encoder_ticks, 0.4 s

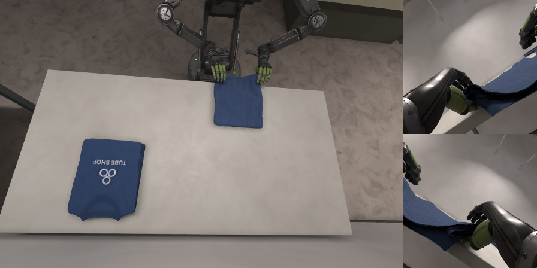R joints 51 37 -100 102 -60 -69 119, 534 -78 844, 85 20 -48, 47 11 88, 41, tips 15 19 124, 21 74 125, 4 74 125, -13 75 122, -28 77 110. L joints 58 44 -109 104 -59 -72 124, 534 133 844, 86 -16 -49, -48 11 -87, 40, tips 15 -19 125, 21 -74 126, 4 -74 125, -13 -75 121, -28 -77 109. Torso joints 385. Base. Camera 1150 -282 1740, -31 9 -95, 0 100 10
2626,2474,913,3208,1365,1263,3404,41,15,19,124,21,74,125,4,74,125,-13,75,122,-28,77,110,2702,2545,813,3236,1381,1225,3463,40,15,-19,125,21,-74,126,4,-74,125,-13,-75,121,-28,-77,109,385,0,0,2048

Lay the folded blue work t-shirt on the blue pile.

2627,2471,915,3200,1366,1267,3408,40,15,18,124,21,74,125,4,74,125,-13,75,122,-28,77,109,2700,2541,816,3225,1374,1225,3472,39,15,-20,125,21,-74,126,4,-75,126,-13,-75,121,-27,-77,109,385,0,0,2048
